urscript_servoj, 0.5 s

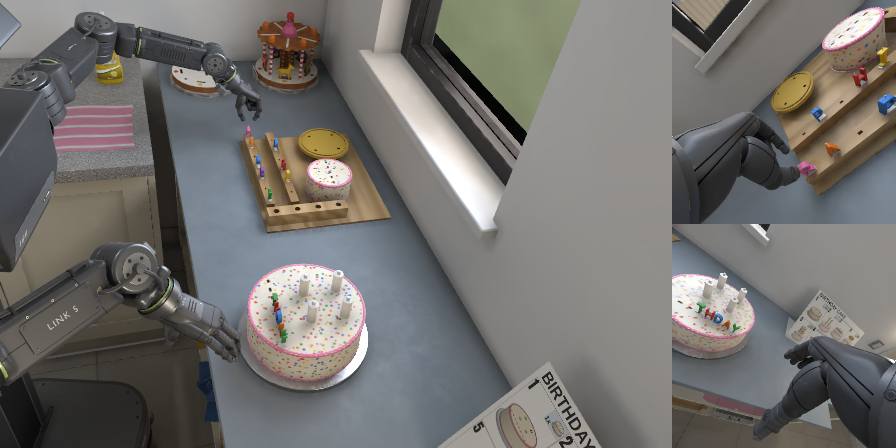R joints 130 72 -120 130 72 -69 61, 462 -258 1133, 0 0 -100, 100 0 0, 81, tips 13 -10 103, 18 89 104, 3 90 105, -11 90 102, -24 88 86. L joints 102 90 -118 74 95 -37 -1, 460 637 980, 0 -1 -100, -96 -27 0, 11, tips 13 -23 104, 13 -56 106, 5 -37 62, -8 -34 55, -18 -33 50. Torso joints 783. Base. Camera 564 -818 1909, 10 74 -67, 99 -2 12
servoj([2.2638, 1.2534, -2.0936, 2.2667, 1.2593, -1.1982, 1.0706]) # right
rq_move(0) # right
set_thumb([0.013, -0.010, 0.103]) # right
set_index([0.018, 0.089, 0.104]) # right
set_middle([0.003, 0.090, 0.105]) # right
set_ring([-0.011, 0.090, 0.102]) # right
set_little([-0.024, 0.088, 0.086]) # right
servoj([1.7778, 1.5675, -2.0637, 1.2982, 1.6644, -0.6482, -0.0126]) # left
rq_move(221) # left
set_thumb([0.013, -0.023, 0.104]) # left
set_index([0.013, -0.056, 0.106]) # left
set_middle([0.005, -0.037, 0.062]) # left
set_ring([-0.008, -0.034, 0.055]) # left
set_little([-0.018, -0.033, 0.050]) # left
set_torso([0.783])
set_base([0.000, 0.000, 0.0000])

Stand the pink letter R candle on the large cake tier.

servoj([1.7652, 1.5602, -2.0709, 1.2845, 1.6767, -0.6286, -0.0233]) # left
rq_move(223) # left
set_index([0.012, -0.055, 0.106]) # left
set_middle([0.005, -0.036, 0.062]) # left
set_base([0.000, 0.000, -0.0001])
